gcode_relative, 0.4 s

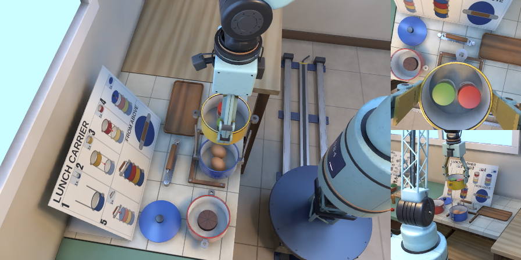R 527 90 1128, 0 0 -100, 5 -100 0, 123. Camera 542 559 1836, 7 -50 -86, -99 -15 1

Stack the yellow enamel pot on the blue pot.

G91 G1 X0.1 Y0.2 Z-11.9 A0.1 B0.0 C-0.6 S112.1
